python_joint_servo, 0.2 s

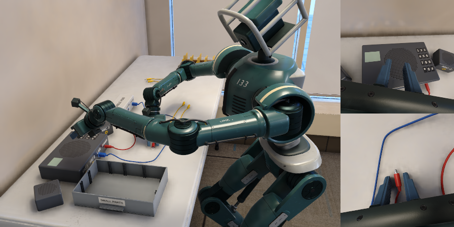R joints 51 60 -64 115 -95 65 -33, 411 -169 755, 9 48 -87, 98 -18 0, 26. L joints 87 7 -86 54 -99 41 7, 696 -70 902, 56 -53 -64, -68 -73 1, 26. Torso joints 268. Base. Camera 512 1042 1525, -13 -88 -46, -98 17 -4
right.servo_j([0.888, 1.051, -1.110, 2.008, -1.655, 1.128, -0.568])
right.gripper.move(0.026)
left.servo_j([1.522, 0.119, -1.507, 0.943, -1.725, 0.710, 0.114])
left.gripper.move(0.026)
torso.move(0.268)
base.move(0.000, 0.000, 0.000)

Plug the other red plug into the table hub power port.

right.servo_j([0.884, 1.052, -1.111, 2.005, -1.656, 1.126, -0.571])
left.servo_j([1.522, 0.118, -1.507, 0.941, -1.724, 0.710, 0.112])
